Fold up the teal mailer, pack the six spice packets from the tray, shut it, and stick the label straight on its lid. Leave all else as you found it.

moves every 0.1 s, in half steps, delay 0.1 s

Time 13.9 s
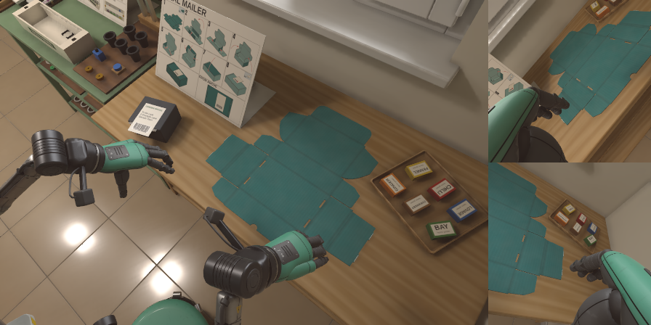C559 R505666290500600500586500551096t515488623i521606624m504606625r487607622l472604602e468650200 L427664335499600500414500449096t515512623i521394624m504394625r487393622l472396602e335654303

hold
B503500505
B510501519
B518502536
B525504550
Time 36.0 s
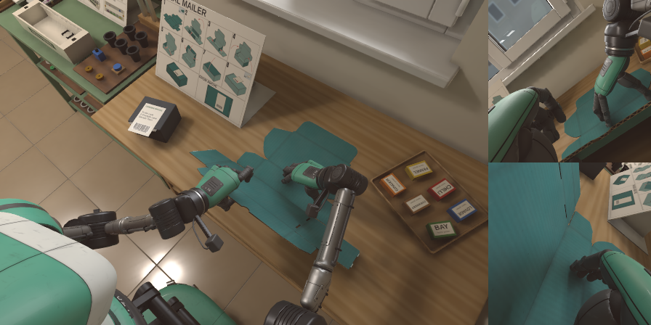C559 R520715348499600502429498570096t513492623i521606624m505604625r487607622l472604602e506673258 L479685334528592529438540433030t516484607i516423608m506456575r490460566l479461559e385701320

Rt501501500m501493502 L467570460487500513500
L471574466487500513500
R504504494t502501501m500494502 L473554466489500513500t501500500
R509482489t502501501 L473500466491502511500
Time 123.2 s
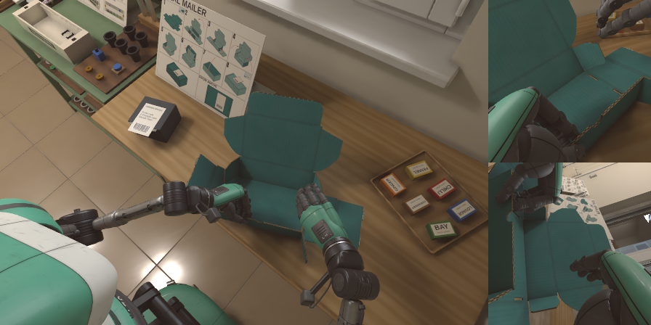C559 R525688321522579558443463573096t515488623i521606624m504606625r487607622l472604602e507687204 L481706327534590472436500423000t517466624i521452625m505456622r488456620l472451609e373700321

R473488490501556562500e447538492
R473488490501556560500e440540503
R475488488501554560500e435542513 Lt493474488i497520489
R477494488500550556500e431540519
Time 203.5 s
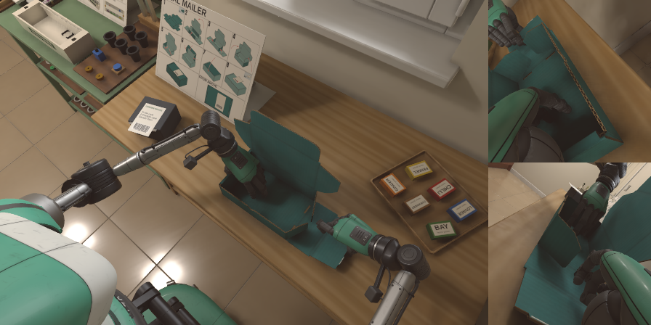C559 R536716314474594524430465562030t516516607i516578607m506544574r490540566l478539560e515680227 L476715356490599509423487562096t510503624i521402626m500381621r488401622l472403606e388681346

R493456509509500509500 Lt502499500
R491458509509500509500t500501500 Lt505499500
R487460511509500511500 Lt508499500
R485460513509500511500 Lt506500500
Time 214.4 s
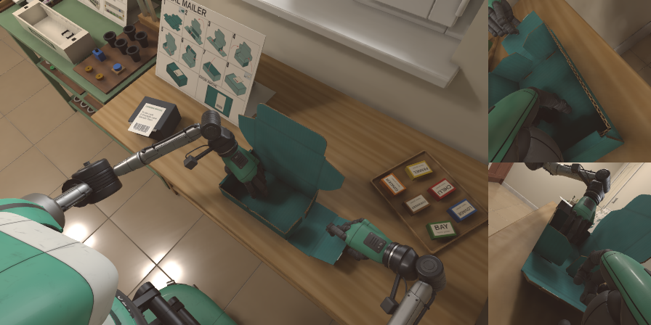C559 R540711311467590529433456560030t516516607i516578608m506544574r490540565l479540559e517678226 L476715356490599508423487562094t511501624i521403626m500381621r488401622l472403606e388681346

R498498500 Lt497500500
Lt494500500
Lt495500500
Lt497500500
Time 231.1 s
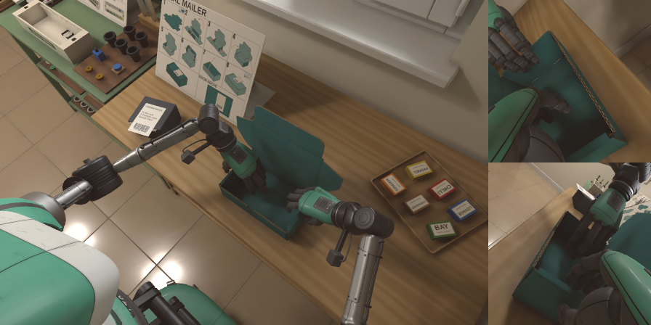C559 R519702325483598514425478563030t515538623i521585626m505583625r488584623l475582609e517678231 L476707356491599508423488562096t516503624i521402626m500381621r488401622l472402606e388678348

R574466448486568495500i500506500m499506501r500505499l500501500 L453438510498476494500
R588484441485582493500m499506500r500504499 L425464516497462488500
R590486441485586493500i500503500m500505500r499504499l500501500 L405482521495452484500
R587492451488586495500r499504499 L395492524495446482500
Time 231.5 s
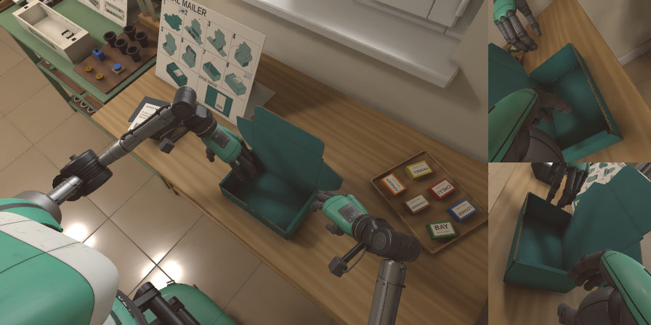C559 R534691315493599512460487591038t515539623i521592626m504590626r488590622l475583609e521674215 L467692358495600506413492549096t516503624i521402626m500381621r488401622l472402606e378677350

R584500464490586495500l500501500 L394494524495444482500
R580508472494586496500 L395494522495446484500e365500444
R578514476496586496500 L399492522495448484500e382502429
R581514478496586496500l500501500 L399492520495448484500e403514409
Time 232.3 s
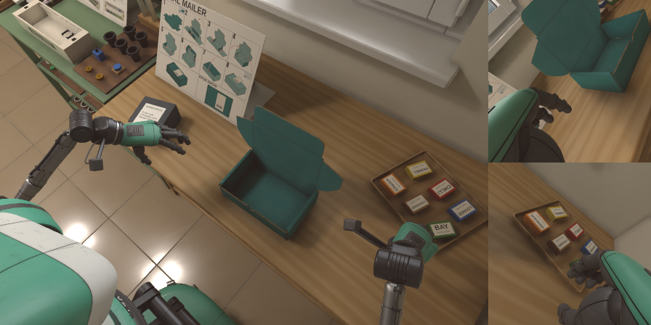C559 R570693300505600500577496563040t515539623i521593626m504593626r487594621l475585609e522671208 L426688366517598505404518477096t516503624i521402626m500381621r488401622l472402606e332683322

R579516482494584496500l499501500
R547508488496556496500l500501500
R514504497l500501500
R500502500498504500500l500501500
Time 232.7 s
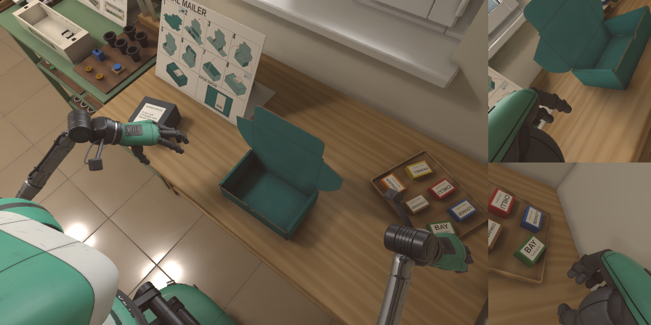C559 R585696296505600495599495512040t515539623i521593626m504593626r487594621l474586609e522672221 L426688367516599505404517476096t516503624i521402626m500381621r488401622l472402606e332683322

Rl500502500
hold
Rl499503499
Rl499505498
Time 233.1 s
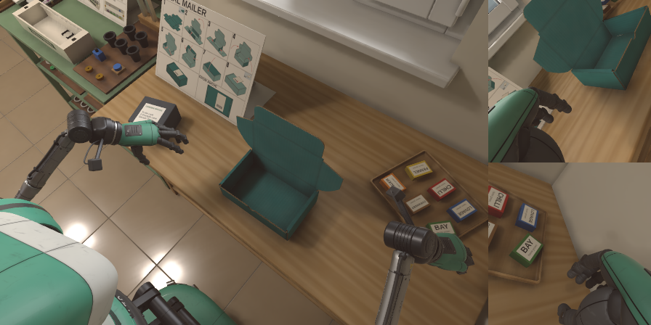C559 R586696296505600494599495510040t515539623i521593626m504593626r487594621l474589609e522672222 L425688367516599505404517476096t516503624i521402626m500381621r488401622l472402606e332683322

Rt500499500
Rt500490502i501503500m500502500r500494500l499502500
Rt500473504i502504500m501506500r501472494l501484503
Rt500462502i502510499m502510500r502451472l505457494
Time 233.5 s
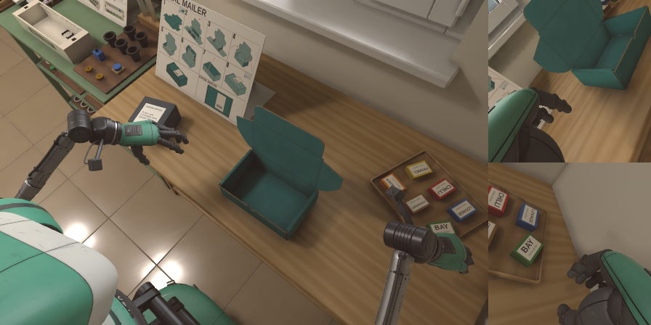C559 R585696296505600494599495510042t515536624i521594626m504594626r487593621l473594607e522672222 L425688367516599505404517476096t516503624i521402626m500381621r488401622l472402606e332683322

Rt500461498i502507500m502511500r502456453l507446469
Rt500473496r502476454l504465449
Ri501503500r501494476l501489461
Rl500502484
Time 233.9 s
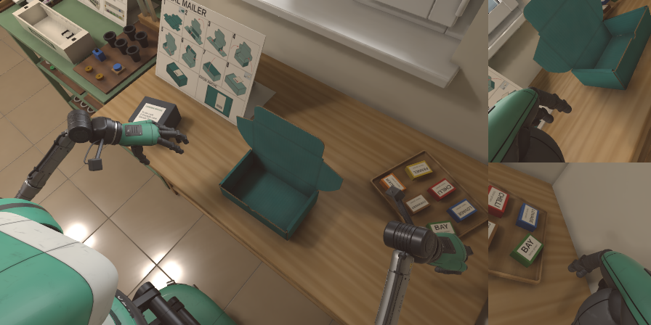C559 R585696296505600494599495510096t515493625i523603625m506605626r489541577l479537579e522672222 L426688367516599505404517476096t516503624i521402626m500381621r488401622l472402606e332683322

Rr500500498l501501497
Rr500500498l501500498 B502500500
Rr500500498 B507500500
Rr500500498l500500498 B515500500
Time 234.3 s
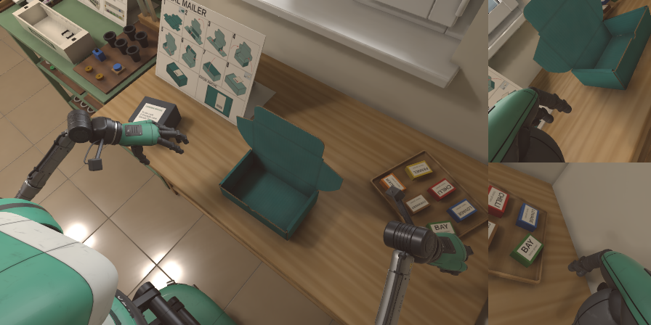C559 R586696296505600494599495510096t515488623i524604625m506606626r490540569l479538562e522672222 L426688367516599505404517476096t516503624i521402626m500381621r488401622l472402606e332683322

Rr500500498 B524500500
B530500501
Rl500501499 B534500501
B535500500
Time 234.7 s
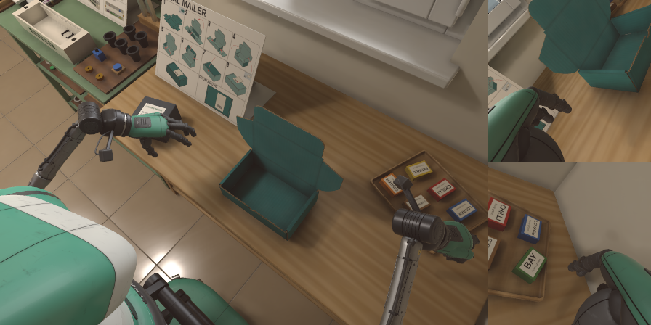C559 R592696303505600494599495510096t515488623i524604625m506606626r490540567l479538560e528672229 L432688374516599505404517476096t516503624i521402626m500381621r488401622l472402606e338683329

B533500500
B530500500
B525500500
B517500500
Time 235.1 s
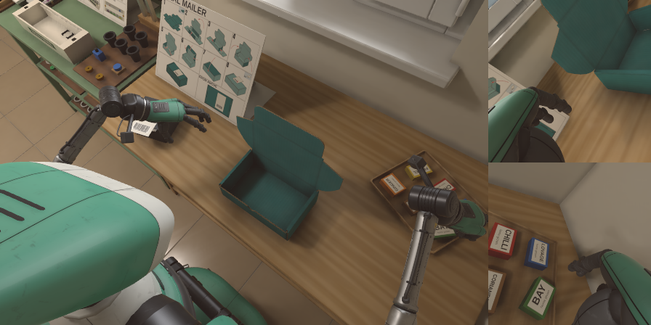C559 R601696314505600494599496510096t515488623i524604625m506606626r490540566l479539560e538672240 L441688385516599505404517476096t516503624i521402626m500381621r488401622l472402606e347683340

B508500500
L496496494500500500500
hold
hold
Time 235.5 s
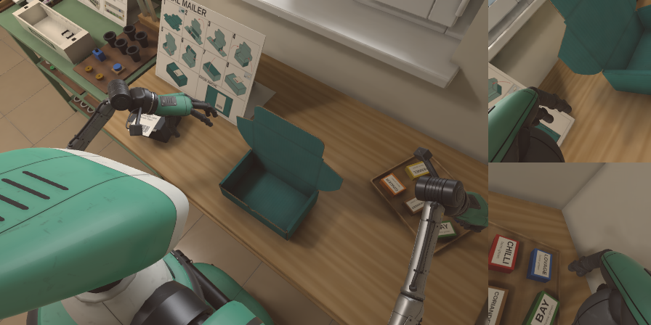C559 R604696318505600494599496510096t515488623i524604625m506606626r490540566l479539560e541672244 L444688389516599505404517476096t516503624i521402626m500381621r488401622l472402606e350683344

L502502502
hold
hold
hold
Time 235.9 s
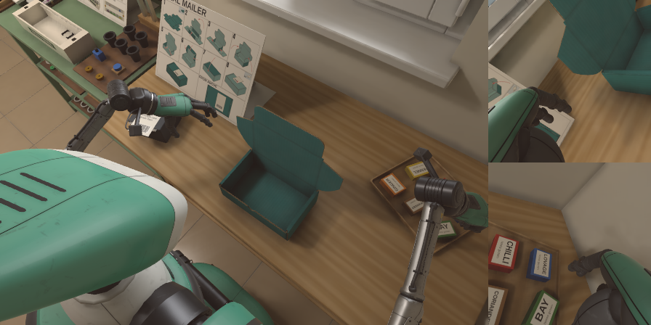C559 R604696318505600494599496510096t515488623i524604625m506606626r490540566l479539560e541672244 L444688389516599505404517476096t516503624i521402626m500381621r488401622l472402606e350683344

R500506500t500504501i500496500m500496499
R500514500t500510501i500490500m500490499
R500518502t500511501i500490500m500489500
R500516502t500513500i500493499m500487500
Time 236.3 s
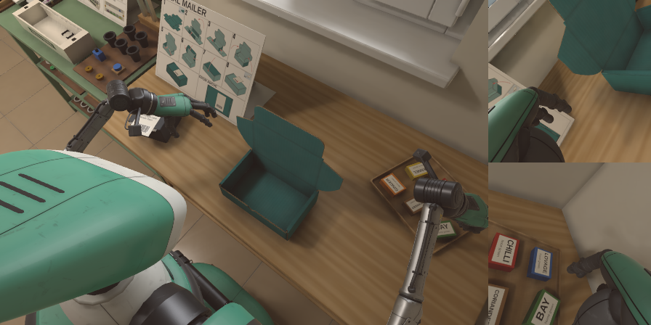C559 R604698318505600494599496510093t515492624i524599627m506602625r490540566l479539560e541672244 L444688388516599505404517476096t516503624i521402626m500381621r488401622l472402606e350683344

R500516500t500505500m500494500
R500516500t500505500i500496500m500495500
R500516500500502498500t500503500i500496500m500497500
R500516500i500501500m500499500
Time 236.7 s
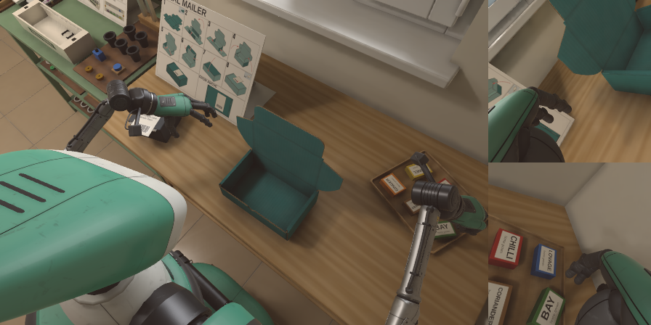C559 R604701318505600494599496511073t515503624i524591626m506591625r490540566l479539560e540673243 L444688388516599505404517476096t516503624i521402626m500381621r488401622l472402606e350683344

R500516502t500508500i500498500m500496500r500501498l500500499
R500516502t500502500i500499500m500499500r500501500l501500500
R500522500t500507500i500495500m500496500r500500499l500500499
R500528498t500497500i500499500m501500500r500500501l500500501
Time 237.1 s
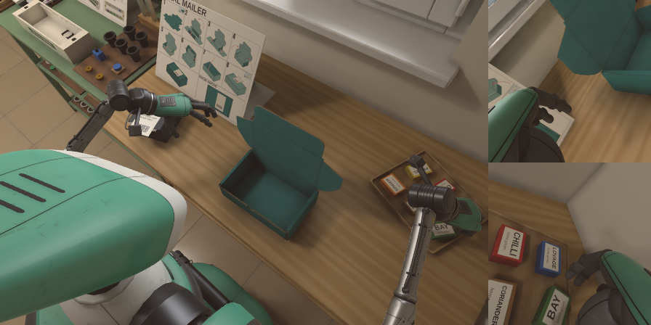C559 R605705318506600494599495510063t515509624i524588626m506587625r490540565l479539559e539674244 L444688388516599505404517476096t516503624i521402626m500381621r488401622l472402606e350683343

R500536500
R500536500m500501500
R500524500
hold
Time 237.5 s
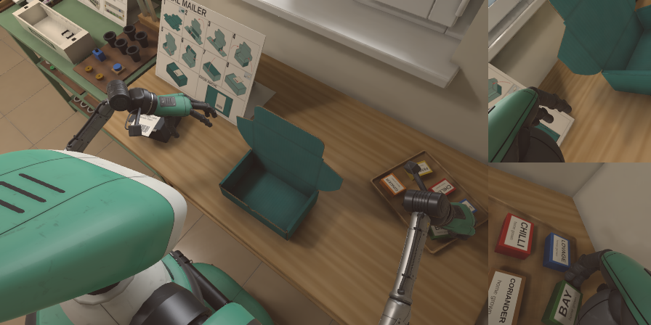C559 R605712318506600494599495510065t515507624i524587626m507587625r490540566l478539560e538676243 L444688388516599505404517476096t516503624i521402626m500381621r488401622l472402606e350683343

hold
Rt500503500i500498500m500497500
Rt500505500i500496500m500495500
Ri500496500m500495500
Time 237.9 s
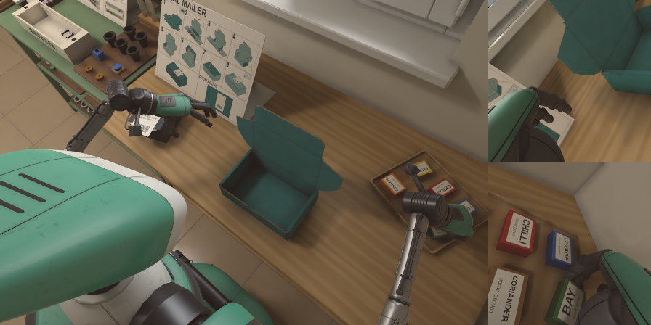C559 R605713318506600494599495510064t515507624i524586626m506585625r490540566l478539560e538677243 L444688388516599505404517476096t516503624i521402626m500381621r488401622l472402606e350683343

Rt500505500i500495500m500495500
Rt500505500i500495500m500495500
Ri500495500m500495500
Rt501500500i500495500m500501500
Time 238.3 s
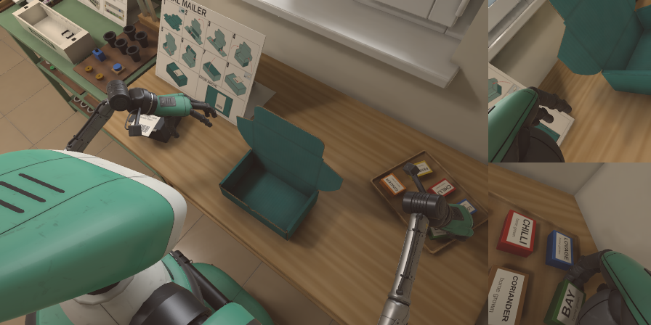C559 R605713318506600494599495510054t515511624i524580626m506579625r490540566l478539560e538677243 L444688388516599505404517476096t516503624i521402626m500381621r488401622l472402606e350683343

Ri500499500m500499500
Rt501505500i500499500m500498500r500500499l501500499
Rt501511499i500497499m500495499r500500497l501500497
Rt501514499i500495499m500494499
Rt500512499r500500497l501500497
Rt500513499i499493500m500493499r500500497l501500497
hold
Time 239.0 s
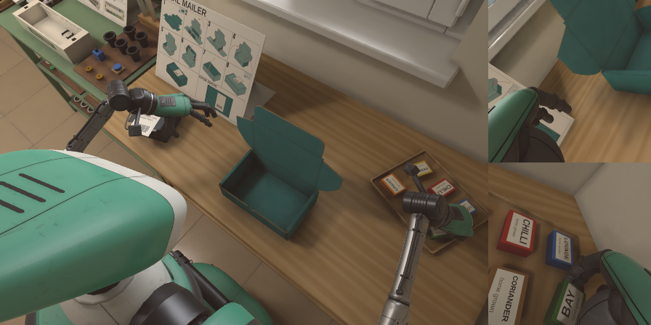C559 R605713318506600494599495510051t515512624i524579625m506579625r490540563l479539557e538677243 L444688388516599505404517476096t516503624i521402626m500381621r488401622l472402606e350683343

Rr500500497l500500498
Rr500500497l500500498
R500494500
R500466500i500494499r500501497l500501498
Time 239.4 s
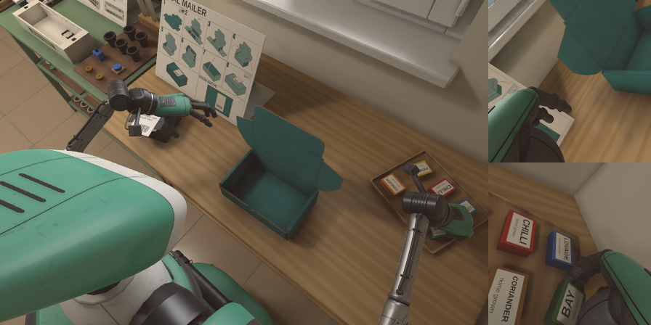C559 R605713318506600494599495510051t515512624i524578626m506578625r490540559l479539554e538677243 L444688388516599505404517476096t516503624i521402626m500381621r488401622l472402606e350683343

R496434496
R471422486500494502500
R444430472498488502500e508488451
R414450456498482504500r500501499l500501499e502492426
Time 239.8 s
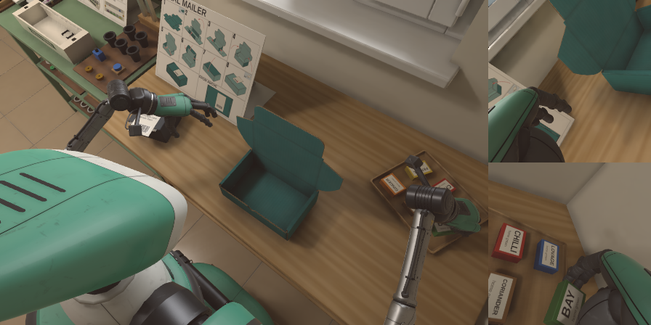C559 R600700316506600494599495513051t515512624i524578625m506578625r490541557l479540552e539675241 L444688388516599505404517476096t516503624i521402626m500381621r488401622l472402606e350683343

R392470446498476506500
R382480449499474508500
R379482461497474508500t501513499r499502499
R377488487495474508500
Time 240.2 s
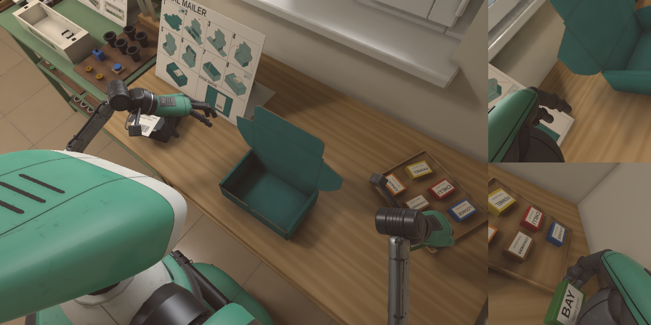C559 R577693306504600494596498530051t515512624i524578625m506578625r490542556l478541551e538673224 L444688388516599505404517476096t516503624i521402626m500381621r488401622l472402606e350683343

R375494513495474510500
R372498528495472510500
R370498532495472510500
R372498536495474510500
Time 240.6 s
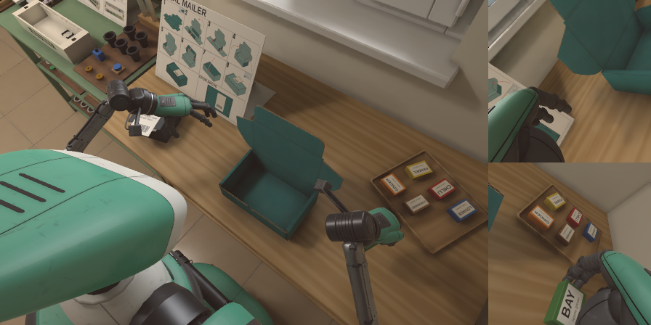C559 R550692309500600491588504548051t515512624i524578625m506578625r490543556l478541551e536676222 L444688388516599505404517476096t516503624i521402626m500381621r488401622l472402606e350683343

R375498542497476508500e491526571
R382498557500478502500
R391498574504480498500
R396500584506484496500e492502605
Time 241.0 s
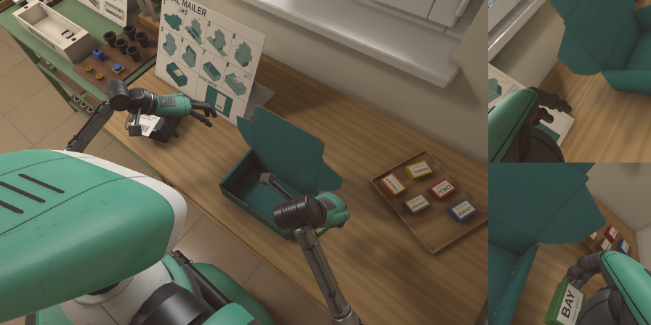C559 R524692320499600490578507562051t515512624i524578625m506578625r490543556l478541551e534682237 L444688388516599505404517476096t516503624i521402626m500381621r488401622l472402606e350683344

R398498586508484493500e498480604
R400498586508484493500e486480605
R398498586508484495500e466490603
R398500586508484495500e451494598
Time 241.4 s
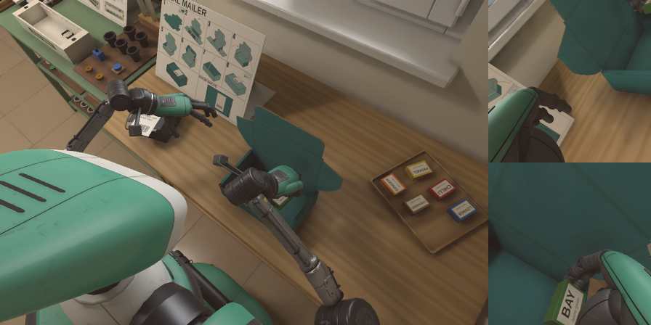C559 R502691339505600495570500571051t515512624i524578625m506578625r490543556l478541551e531680261 L444688388516599505404517476096t516503624i521402626m500381621r488401622l472402606e350683344

R406498579508486493500e454484588
R439498549506492496500e476484552
R479500516504496500500
hold
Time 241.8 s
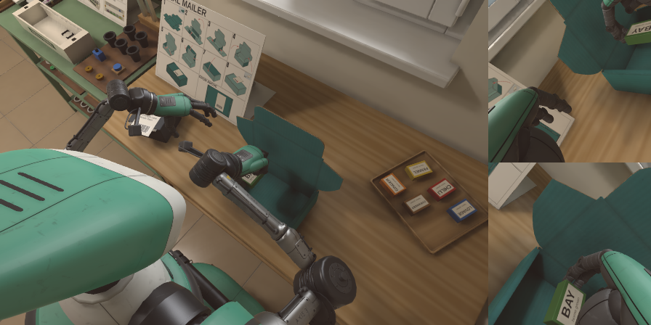C559 R486691353510600499564495577051t515512624i524578625m506578625r490543556l478541551e522677279 L444688389516599505404517476096t516503624i521402626m500381621r488401622l472402606e350683344

hold
hold
hold
R495534516e508490501
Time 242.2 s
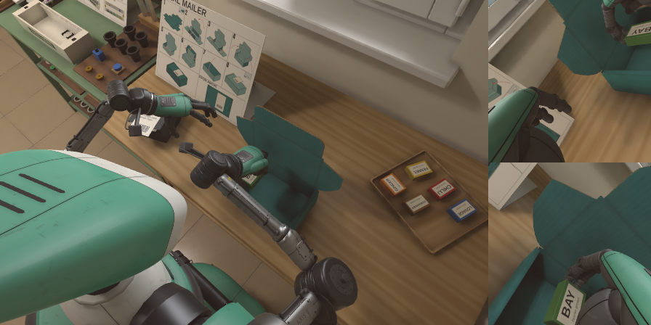C559 R486691352509600500564495577051t515512624i524578625m506578625r490543556l478541551e523677278 L444688388516599505404517476096t516503624i521402626m500381621r488401622l472402606e350683343

R492570529e506496500
R498584520e499512490
R499584508
R500566502
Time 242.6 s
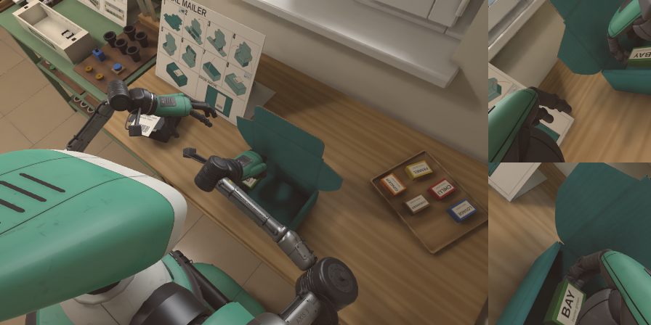C559 R485706357509600499564495577051t515512624i524578625m506578625r490543556l478541551e523677278 L444688388516599505404517476096t516503624i521402626m500381621r488401622l472402606e350683343

R500546498
R500522498
hold
R500502500t502513499
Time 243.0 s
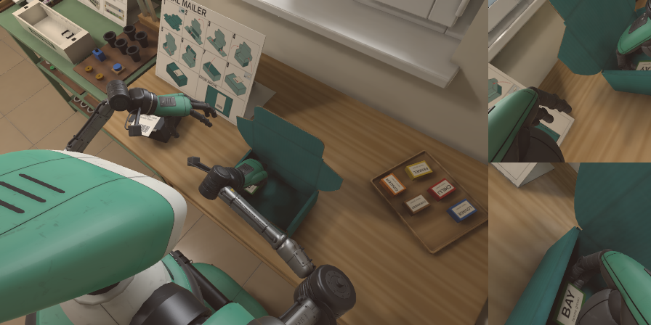C559 R485714356509600500564495577051t514512624i524578625m506578625r490543556l478541551e522681275 L444688388516599505404517476096t516503624i521402626m500381621r488401622l472402606e350683344

hold
Rt502510500i499496500m500495499
Rt501503500i500499500m500498500
Rt500499500i500501500m500501500
Rt500498500i500501500m500501500
Rt500498500i500502500m500502500
Rt500497500i500502500m500502500
Rt500493500i500507500m500507500r500499501l500499501
Rt501492500r500499502l501498503
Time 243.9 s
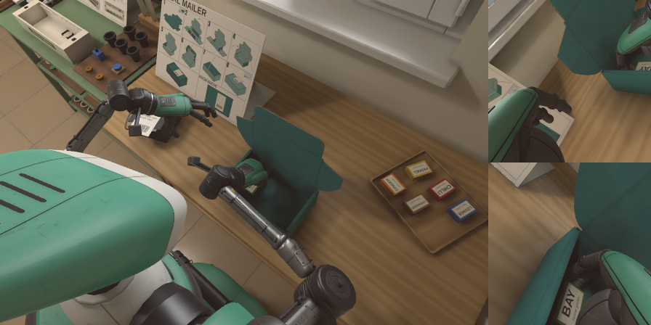C559 R485714357509600500564495577055t514511624i524582626m507582626r490543556l478541551e522681275 L444688388516599505404517476096t516503624i521402626m500381621r488401622l472402606e350683344

Rt501491500r500498506l501498505
Rt501492500r500499504
Rr500497504
Rr500499505l500500502
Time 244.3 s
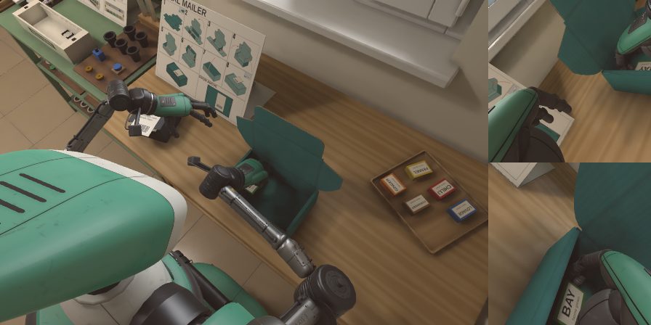C559 R485714357509600500564495577068t515504624i524587626m507587626r490541561l479539556e522681275 L444688388516599505404517476096t516503624i521402626m500381621r488401622l472402606e350683344

hold
Rl500500502
Rt501498500
R498498498t501499500i500501500m500501500r500500501l501500502
R500474498t501500500
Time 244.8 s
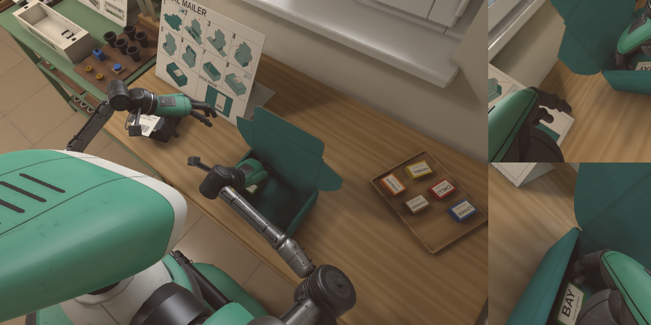C559 R485714357509600500564495577069t515503625i524587626m507587626r490540566l478539558e522681275 L444688388516599505404517476096t516503624i521402626m500381621r488401622l472402606e350683344

R502442496t501501500
R511410481500500500500t500502500e519472511
R525398462t500502500e530468500
R557426438496504504500t499502500e545480461
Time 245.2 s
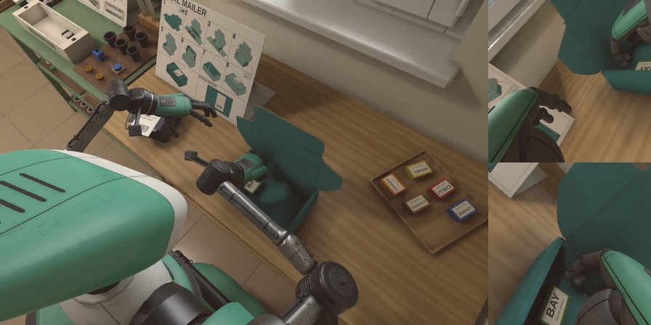C559 R486703355509600500564495577070t516503625i524588626m507588626r490540566l479539559e524678276 L444688388516599505404517476096t516503624i521402626m500381621r488401622l472402606e350683344

R588466417492508507500e558490417
R607490406490510507500
R613496403488510507500
R613498403489510509500
